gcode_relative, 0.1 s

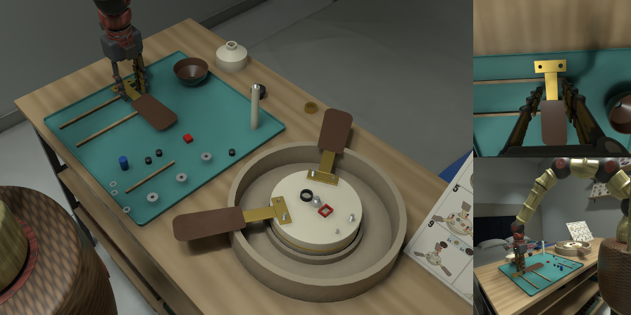R 515 440 33, 1 0 -100, 100 7 1, 44. Base. Camera 135 -542 868, 40 54 -74, 79 -61 -1

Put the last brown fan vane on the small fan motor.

G91 G1 X0.0 Y0.0 Z0.0 A0.1 B0.2 C0.2 S4.5
